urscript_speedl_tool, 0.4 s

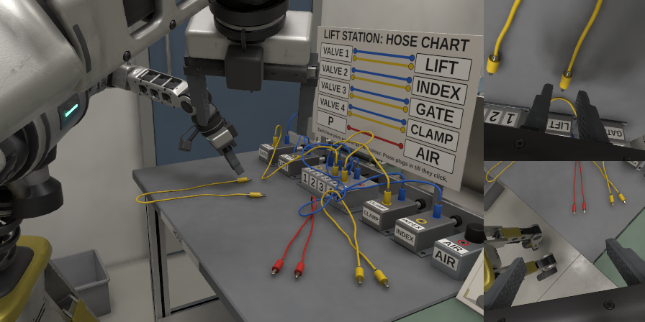R 12 114 472, 4 85 52, 99 5 -16, 100. L -13 385 1049, 46 87 15, -32 0 95, 30. Base. Camera 431, 0 33 94, 100 0 0

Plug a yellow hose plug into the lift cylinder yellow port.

speedl(in_tool([0.000, 0.000, 0.000, 0.00, 0.00, 0.00]), a=5) # right
rq_move(23) # right
speedl(in_tool([0.016, 0.000, 0.068, 0.00, 0.00, 0.00]), a=5) # left
rq_move(186) # left
set_base([0.000, 0.000, 0.000])
